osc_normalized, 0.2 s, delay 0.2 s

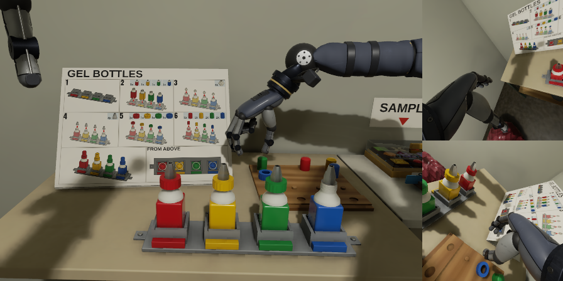R 588 -269 106, 0 0 -100, 67 74 0, 45, tips 15 17 124, 24 77 125, 6 77 125, -10 41 66, -21 39 60. L 523 227 323, 0 0 -100, -100 0 0, 96, tips 15 12 123, 21 -106 124, 4 -106 125, -13 -107 122, -28 -104 102. Base. Camera 201 323 351, 62 -72 -31, -75 -66 2

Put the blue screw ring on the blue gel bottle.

[0.001, -0.141, -0.035, 0.008, 0.003, 0.213, 0.07, 0.000, 0.000, 0.000, 0.000, 0.000, 0.000, 0.000, 0.000, 0.000, 0.000, 0.000, 0.000, 0.000, 0.000, 0.000, 0.000, 0.000, 0.000, 0.000, 0.000, 0.000, -1.00, 0.000, 0.000, 0.000, 0.000, 0.000, 0.000, 0.000, 0.000, 0.000, 0.000, 0.000, 0.000, 0.000, 0.000, 0.000, 0.000, 0.000, 0.000]
